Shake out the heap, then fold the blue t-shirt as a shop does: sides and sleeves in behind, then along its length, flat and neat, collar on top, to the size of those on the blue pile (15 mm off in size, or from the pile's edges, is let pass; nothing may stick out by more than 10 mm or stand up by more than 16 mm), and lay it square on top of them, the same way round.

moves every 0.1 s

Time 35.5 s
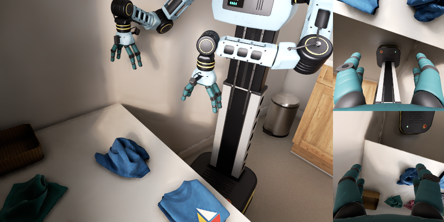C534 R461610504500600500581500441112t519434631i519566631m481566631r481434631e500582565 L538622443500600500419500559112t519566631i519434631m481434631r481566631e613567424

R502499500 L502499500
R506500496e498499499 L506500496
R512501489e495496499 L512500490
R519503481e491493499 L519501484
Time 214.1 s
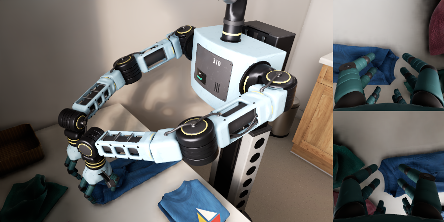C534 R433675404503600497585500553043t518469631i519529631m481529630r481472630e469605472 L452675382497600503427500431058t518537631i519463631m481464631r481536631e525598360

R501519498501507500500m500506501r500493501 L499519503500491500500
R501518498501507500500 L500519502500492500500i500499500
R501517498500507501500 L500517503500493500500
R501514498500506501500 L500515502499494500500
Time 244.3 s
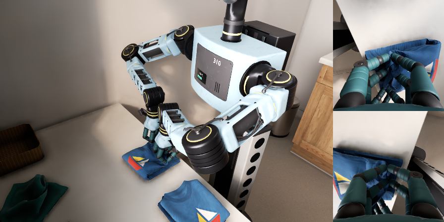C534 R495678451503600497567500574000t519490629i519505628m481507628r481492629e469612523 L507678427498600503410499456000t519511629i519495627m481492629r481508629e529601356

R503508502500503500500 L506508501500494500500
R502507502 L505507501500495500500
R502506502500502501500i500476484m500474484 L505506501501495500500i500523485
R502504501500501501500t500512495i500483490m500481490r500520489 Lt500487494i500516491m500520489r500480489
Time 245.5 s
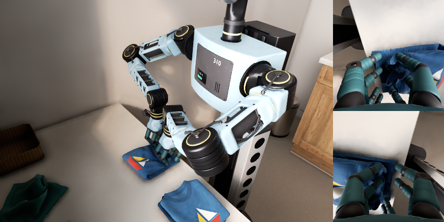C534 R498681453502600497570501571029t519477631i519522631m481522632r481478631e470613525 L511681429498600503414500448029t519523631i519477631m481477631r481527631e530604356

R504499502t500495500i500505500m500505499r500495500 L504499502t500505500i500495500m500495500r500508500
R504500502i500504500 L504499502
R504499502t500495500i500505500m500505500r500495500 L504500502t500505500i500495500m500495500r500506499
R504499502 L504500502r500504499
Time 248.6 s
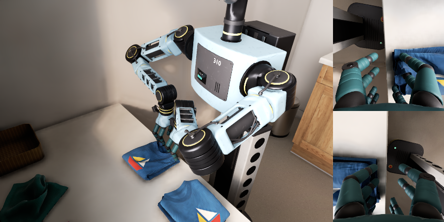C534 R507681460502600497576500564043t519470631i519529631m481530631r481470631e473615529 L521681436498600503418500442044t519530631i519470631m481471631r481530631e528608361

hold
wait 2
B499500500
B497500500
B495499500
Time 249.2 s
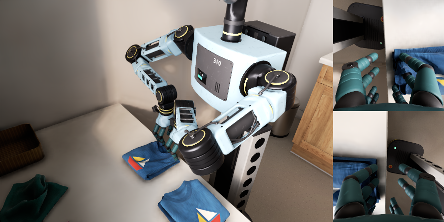C534 R508681460502600497576500564043t519470631i519529631m481530631r481470631e473615529 L521681437498600503418500442044t519530631i519470631m481471631r481530631e528608361

B494499500
B493498500
B491498500
B490498500
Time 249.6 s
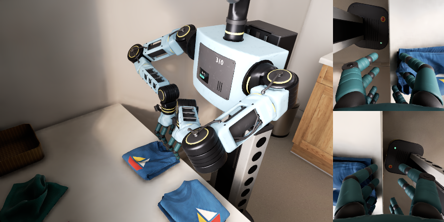C534 R510681462502600497576500564043t519470631i519529631m481530631r481470631e475615531 L523681438498600503418500443044t519530631i519470631m481471631r481530631e531608363

B490499500
B490499500
B490498500
B489498500
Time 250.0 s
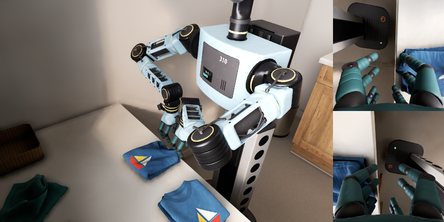C534 R513681464502600497576500564043t519470631i519529631m481530631r481470631e479615533 L527681441498600503418500442044t519530631i519470631m481471631r481530631e534608366

L501500500 B490498500
B490498500
B491498500
B492499500
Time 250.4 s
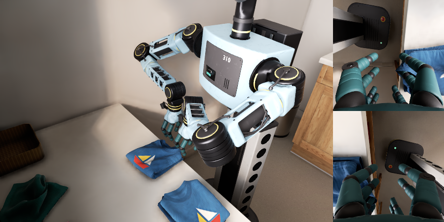C534 R517681467502600497576500564043t519470631i519529631m481530631r481470631e482615536 L530681444498600503418500442044t519530631i519470631m481471631r481530631e538608368

B494499500
B495499500
B496499500
hold
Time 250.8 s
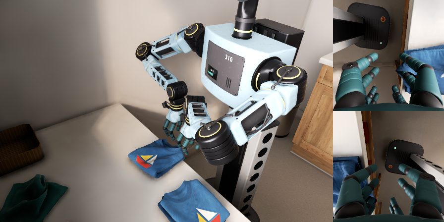C534 R518681468502600497576500564043t519470631i519529631m481530631r481470631e484615537 L532681445498600503418500442044t519530631i519470631m481471631r481530631e539608370

B496500500
B487498500
B476496500
B470494500
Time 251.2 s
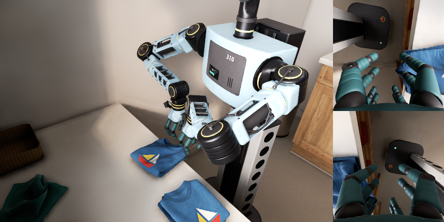C534 R522681471503600498576500564043t519470631i519529631m481530631r481470631e488615540 L535681447498600503418500442044t519530631i519470631m481471631r481530631e543608373

B476496500
hold
hold
hold
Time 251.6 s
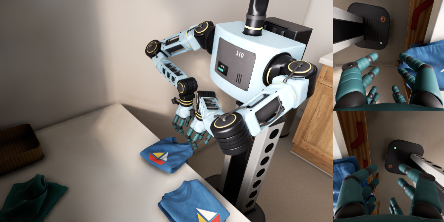C534 R529681476502600497576501564043t519470631i519529631m481530631r481470631e493615544 L542681453497600503418499443044t519530631i519470631m481470631r481530631e549608376

hold
hold
hold
hold
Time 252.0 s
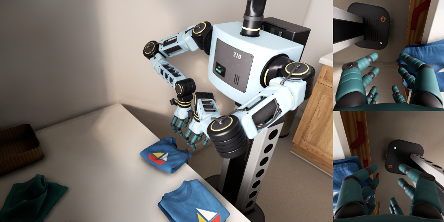C534 R528681475502600497576500564043t519470631i519529631m481530631r481470631e493615544 L541681452498600503418500442044t519530631i519470631m481470631r481530631e548608376

hold
hold
hold
hold
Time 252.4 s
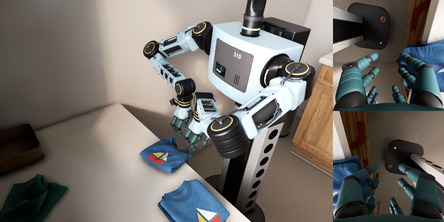C534 R527681475502600497576500564043t519470631i519529631m481530631r481470631e493615544 L541681452498600503418500442044t519530631i519470631m481470631r481530631e548608376

hold
hold
hold
hold
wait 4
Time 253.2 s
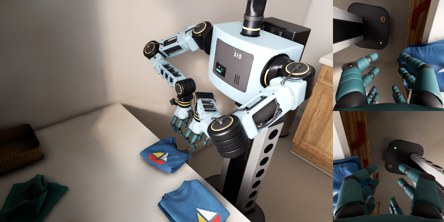C534 R527681475502600497576500564043t519470631i519529631m481530631r481470631e493615544 L541681452498600503418500442044t519530631i519470631m481470631r481530631e548608376

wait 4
R501495499t500501500i500499500m500499500r500501500 L501495500500499500500t500499500i500501500m500502500r500499500
R500490499500499500500t500507499i500490498m500490498r500510498 L501490499500498500500t500493499i500511498m500511498r500490499
R499486498500498500500t500504500i500497500m500496500r500504500 L500486498500497500500t500496500i500504500m500503500r500496500
R498484497500497500500t500508498i500488497m500488497r500512497 L499484497500497500500t500492498i500512497m500512497r500488497
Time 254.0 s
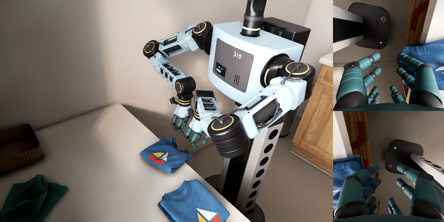C534 R527679475502600497576500565035t519474631i519525630m481525630r481475630e492614544 L541679452498600503419500441035t519526631i519475631m481476631r481526631e548607376

R495483494500497500500t500500501i500502501m500502501r500498501 L497483496500496500500t500501500i500498500m500498500r500501500
R493482492500497500500m500503501r500497501 L496483495500495500500i500497501r500502501
R490482489500497500500t500497501 L493483493500495500500t500503501
R487483486500497500500 L491483490500495501500m500497501
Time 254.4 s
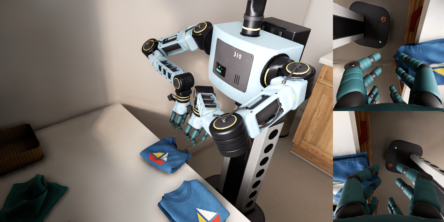C534 R525673473503600497574500568034t519475631i519525631m481525631r481475631e490612542 L539673450498600503422500437034t519526631i519475631m481476630r481525631e549605374

R484484482500496500500 L488485487500495500500
R480486479500496500500 L485486484500495500500
R477488476500496500500 L482488482500494500500
R474490474500496500500 L479490480500494501500
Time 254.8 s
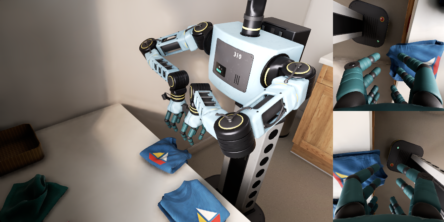C534 R518668466503600498570500571036t519474631i519526631m481526631r481474631e488610538 L534668445498600503426500432035t519526631i519475631m481474631r481525631e550601370

R471492471 L476492478500494501500
R469494469499497500500 L474494476500495501500
R467496467499497501500 L474496474500495500500
R467497466499496501500 L473498474500495500500
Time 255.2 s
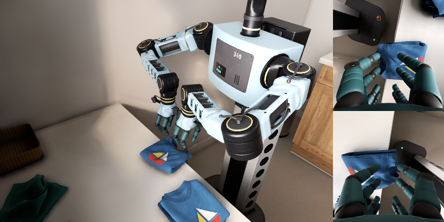C534 R508666456504600498568499574036t519474631i519526631m481526631r481474631e485609531 L526666437497600503431500428035t519526631i519475631m481474631r481526631e554599365

R467499467 L473500474500495500500
R468500468499497500500 L474501475500496501500e506495493
R470501471 L476502477500496501500e505495494
R474502474499498501500 L479502480e503495496
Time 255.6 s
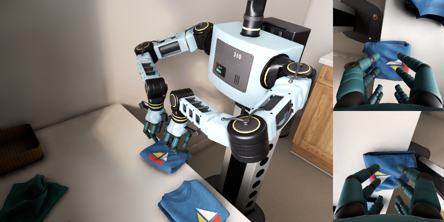C534 R497666445504600497565499576036t519474631i519526631m481526631r481474631e484609522 L516666429497600503435500424035t519526631i519475631m481474631r481526631e556597362

R483502483 L486501486
R492501492500499501500 L493500493500499500500
hold
hold
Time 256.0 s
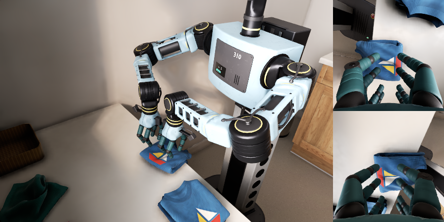C534 R492666440504600498564500577036t519474631i519526631m481526631r481474631e483608518 L513666425497600503436500423035t519526631i519475631m481474631r481526631e557596361

hold
hold
R500503500 L501503500
R500507500 L501507501
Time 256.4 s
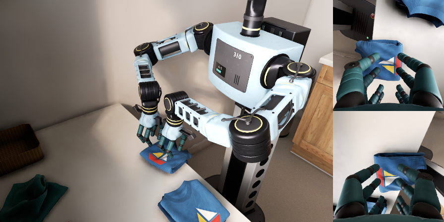C534 R492667440503600497564500577036t519474631i519526631m481526631r481474631e483608518 L513666425497600503436500423035t519526631i519475631m481474631r481526631e557597362

R501511500 L501511501
R501513500 L501513501
R501515500 L501515500
R501516500 L501516500
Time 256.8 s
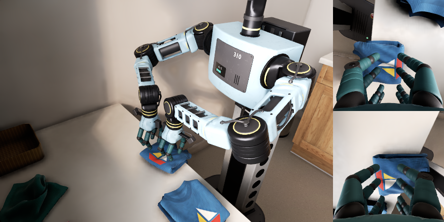C534 R492671440503600497564500577036t519474631i519526631m481526631r481474631e484610518 L513671425497600503436500423035t519526631i519475631m481474631r481526631e557599362

R501517500 L500517500
R501517500 L501517500
R500516500 L501516500
R500515501 L501515500
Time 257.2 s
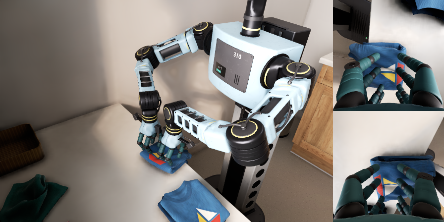C534 R492677440503600498564500577036t519474631i519526631m481526631r481474631e485612517 L512677425497600503436500423035t519526631i519475631m481474631r481526631e557601363

R500513500 L500514500500500501500
R501511500 L500511500
R501507500 L501507500
hold
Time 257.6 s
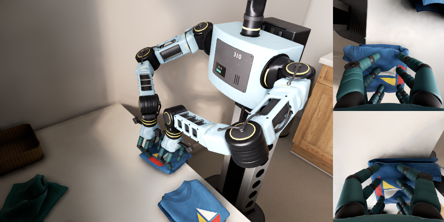C534 R492681440503600498564500577036t519474631i519526631m481526631r481474631e486614517 L512681425496600503436500423035t519526631i519475631m481474631r481526631e557603364

hold
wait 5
L500500501
R501501501 L500501501
L501502501
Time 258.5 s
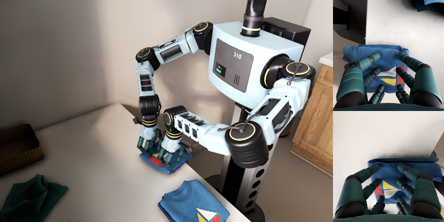C534 R492681440503600497564500577036t519474631i519526631m481526631r481474631e486614517 L512681425496600503436500423035t519526631i519475631m481474631r481526631e557604364

R501502501 L501503500
L501503500
R500501500 L501503500
hold
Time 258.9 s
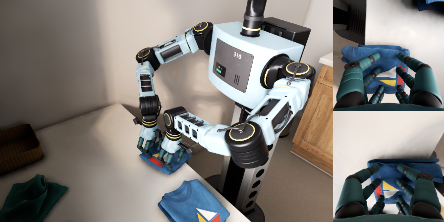C534 R492682440503600497564500577036t519474631i519526631m481526631r481474631e486614517 L512682425496600503436500423035t519526631i519475631m481474631r481525631e557604364

R501501500
R501501500
L500501500t499500500i500499500
R501501500
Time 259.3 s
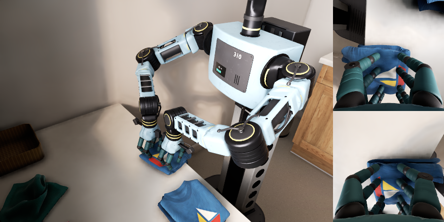C534 R492682440503600497564500577036t519474631i519526631m481526631r481474631e486614517 L512682425496600503436500423035t519526631i519475631m481474631r481525631e557604364

R501501500
L501501501
R501501500 Lr500501500
L501502501
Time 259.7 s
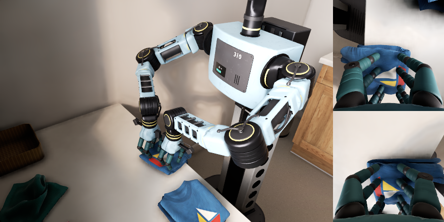C534 R492682440503600497564500577036t519474631i519526631m481526631r481474631e486614517 L512683425496600503436500423036t518526631i519474631m481474631r481526631e557605364

L501501500t501499500
Rm500501500
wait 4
Lt500501500r500501500
hold
hold
Rt500499500
hold
hold
R500501500 Lm500499500
L500501500
L500502500
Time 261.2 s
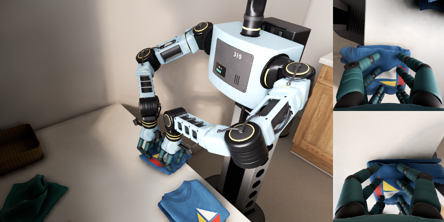C534 R492683440503600497564500577036t519474631i519526631m481526631r481474631e486614517 L512683425496600503436500423036t519526631i519474631m481474631r481526631e557605364

R501501501
Lt499500501i500499500
hold
R501501500 Lt499500500i500499499
L501501501
hold
R501501500t500501500 Lt500501500i500499500r500501500
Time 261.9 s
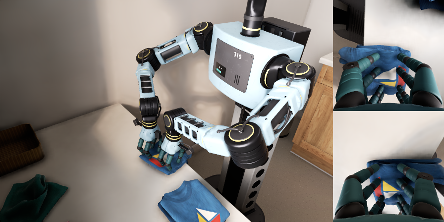C534 R492683440503600497564500577036t519474631i519526631m481526631r481474631e486615517 L512684425496600503436500423036t518526631i519474630m481474631r481526631e557605365

R500501500 L500501499500501500500
R500502500500502500500 L499501499500502500500t501501500
R499501499 L498501498500503500500
R499501499499503500500 L497501497500503500500i500500501
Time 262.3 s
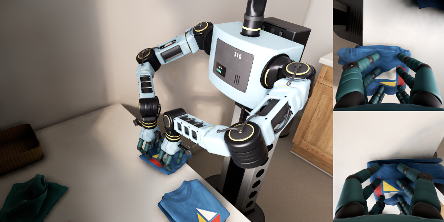C534 R491683440503600498565500576035t519475631i519526631m481526631r481474631e486615517 L512684425496600503434500425036t519526631i519473630m481474631r481526631e557605365

R498501499499503501500t500499500r500499500 L496501496500503500500
R498501499500504501500 L496501496500504500500
R498501499500504500500 L495501496500504500500
R498502498500505500500m500499500 L495501495500504500500
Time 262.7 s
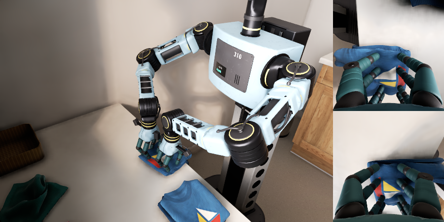C534 R491683440503600497568500573036t519474631i519526631m481527631r481474631e486615516 L510684424497600503431500427036t519526631i519473631m481474631r481526631e556604364

R498502498500505500500 L494502495500504500500m500501500
R497501498500505500500i500499500 L495501495500505500500
R497501499500504500500 L495501495500505500500r500501501
R497502499500504501500t501499501 L495501495500505501500t500502501i500501501
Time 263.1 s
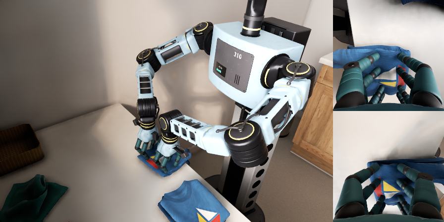C534 R490683439503600497572500569036t519474631i519526631m481526631r481474631e486615516 L509684422497600503428500431036t519525631i519473631m481474631r481526631e556604365

R498502499500504501500 L494502495500504501500
R498501498500505501500 L495502495500504500500i500501500
R498501498499505500500m500499500 L495502495500504500500
R497502498499504500500 L495502495500504500500
